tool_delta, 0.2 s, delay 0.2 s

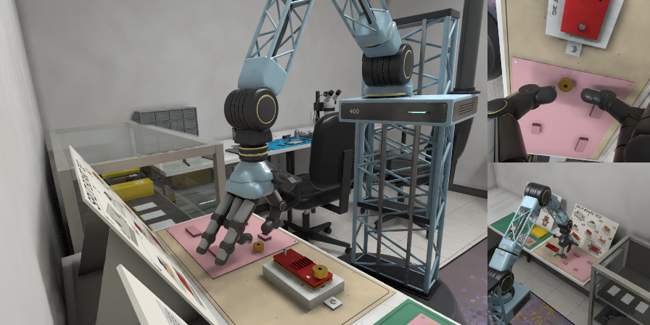R 11 319 607, 0 100 -1, -73 -1 -68, 34, tips 0 -29 158, 30 124 157, 0 28 160, -30 124 157. Camera 357, -1 24 97, 100 6 0

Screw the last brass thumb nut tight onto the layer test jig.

R499498503500500500499t500500500i500499501m500501500r500500501
